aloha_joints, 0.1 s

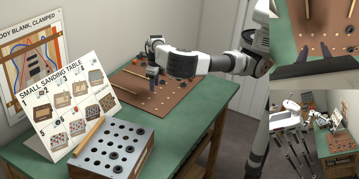R joints -70 105 99 123 82 74 -63, 639 66 940, 0 0 -100, 20 -98 0, 43. Torso joints 688. Base. Camera 19 1117 1758, 47 -68 -57, -82 -57 0
[-1.214, 1.834, 1.732, 2.149, 1.434, 1.297, -1.099, 0.39, 0.688, 0.000, 0.000, 0.000]

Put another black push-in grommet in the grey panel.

[-1.064, 1.817, 1.747, 2.123, 1.449, 1.293, -1.224, 0.39, 0.688, 0.000, 0.000, 0.000]
